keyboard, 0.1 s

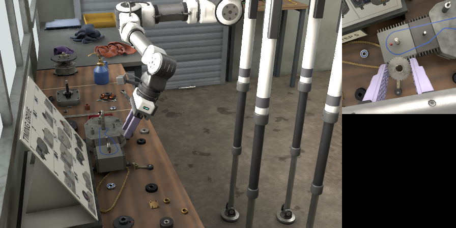R -130 565 1058, -47 88 -10, -19 0 98, 36. Base. Camera 690, 0 43 90, 100 0 0

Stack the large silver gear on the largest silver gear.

> a6 r4 w21 q3 x36
